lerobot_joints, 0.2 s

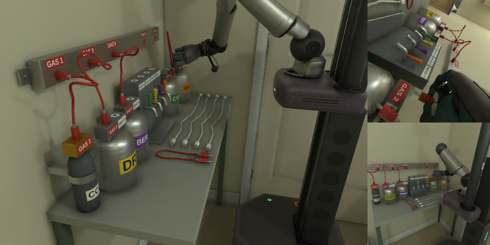R joints -12 54 -52 113 -54 -98 -39, 595 -73 250, 97 0 -26, 0 100 0, 4, tips 18 33 106, 19 59 108, 6 45 62, -10 44 55, -22 42 51. Torso joints 698. Base. Camera 250 1084 508, 22 -88 -41, -97 -24 0
{"j1.pos": -12.1, "j2.pos": 53.7, "j3.pos": -51.7, "j4.pos": 112.8, "j5.pos": -54.4, "j6.pos": -98.3, "j7.pos": -38.9, "grip.pos": 4, "thumb_x.pos": 18.3, "thumb_y.pos": 33.4, "thumb_z.pos": 106.1, "index_x.pos": 19.1, "index_y.pos": 59.0, "index_z.pos": 107.8, "middle_x.pos": 6.4, "middle_y.pos": 45.3, "middle_z.pos": 61.6, "ring_x.pos": -10.1, "ring_y.pos": 44.0, "ring_z.pos": 55.3, "little_x.pos": -22.4, "little_y.pos": 42.2, "little_z.pos": 50.8, "t1.pos": 698.2, "forward.pos": 0.0, "left.pos": 0.0, "turn_left.pos": 0.0}

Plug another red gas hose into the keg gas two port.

{"j1.pos": -11.5, "j2.pos": 55.3, "j3.pos": -50.1, "j4.pos": 107.2, "j5.pos": -52.6, "j6.pos": -95.1, "j7.pos": -36.1, "grip.pos": 0, "thumb_x.pos": 19.0, "thumb_y.pos": 41.8, "thumb_z.pos": 100.9, "index_x.pos": 20.3, "index_y.pos": 49.5, "index_z.pos": 103.1, "middle_x.pos": 6.4, "middle_y.pos": 45.3, "middle_z.pos": 61.5, "ring_x.pos": -10.2, "ring_y.pos": 44.2, "ring_z.pos": 55.1, "little_x.pos": -22.1, "little_y.pos": 42.1, "little_z.pos": 51.1, "t1.pos": 698.2, "forward.pos": 0.0, "left.pos": -0.1, "turn_left.pos": 0.0}
